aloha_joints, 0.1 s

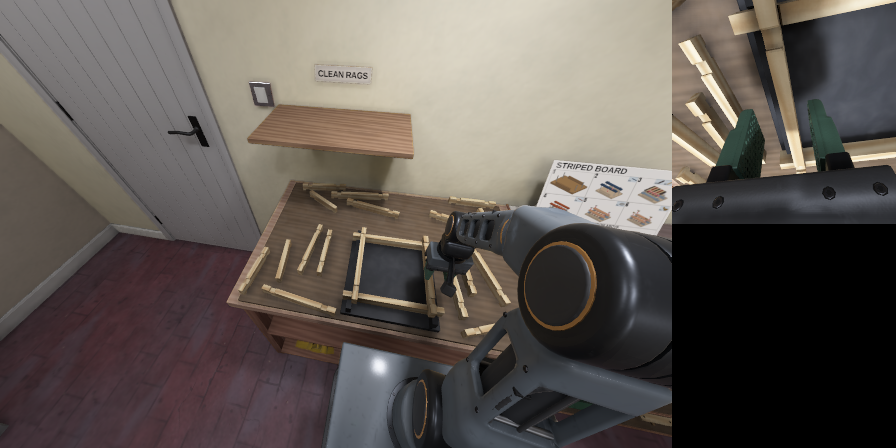R joints 6 5 131 0 45 -7, 382 -32 951, 0 0 -100, -2 100 0, 41. Torso joints 480. Base. Camera 17 182 1506, 66 13 -74, 20 -98 0
[0.101, 0.081, 2.279, 0.004, 0.783, -0.121, 0.44, 0.480, 0.000, 0.000, 0.000]

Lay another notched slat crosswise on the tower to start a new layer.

[0.102, 0.081, 2.280, 0.004, 0.783, -0.121, 0.44, 0.480, -0.008, 0.000, -0.032]
